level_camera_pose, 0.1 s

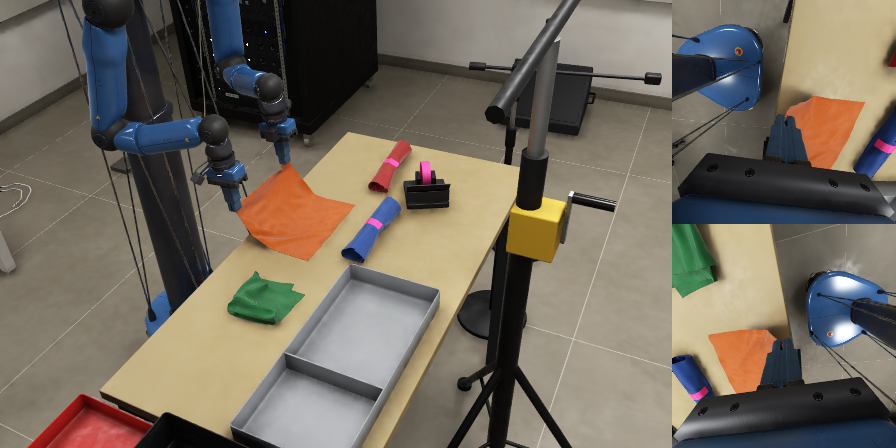R -328 1044 1479, 9 99 -5, -88 10 47, 2. L -210 1044 1701, 9 99 -5, 88 -10 -46, 2. Base. Camera 1165, -4 60 80, 100 6 0
R418761620509599495412510547002 L448761675509599495588490454002 B500500500

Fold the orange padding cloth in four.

R419761619508600496412509547000 L449761675508600496588491454000
